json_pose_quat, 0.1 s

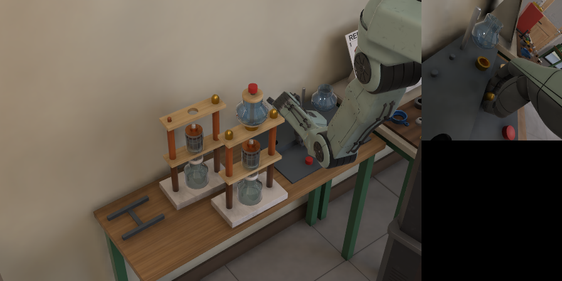R 489 -343 29, 1 -1 -100, -26 -97 1, 25, tips 20 33 148, 31 77 150, 8 78 150, -14 48 80. Base. Camera -410 994 1509, 53 -51 -68, -71 -71 -2
{"arm": {"position": [0.489, -0.343, 0.029], "rotation": [0.003, 0.991, -0.131, 0.003], "gripper": 0.025, "thumb": [0.020, 0.033, 0.148], "index": [0.031, 0.077, 0.150], "middle": [0.008, 0.078, 0.150], "ring": [-0.014, 0.048, 0.080]}, "base": [0.000, 0.000, 0.000]}

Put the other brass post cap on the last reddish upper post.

{"arm": {"gripper": 0.017, "thumb": [0.020, 0.037, 0.149], "index": [0.031, 0.070, 0.150], "middle": [0.008, 0.073, 0.150]}}
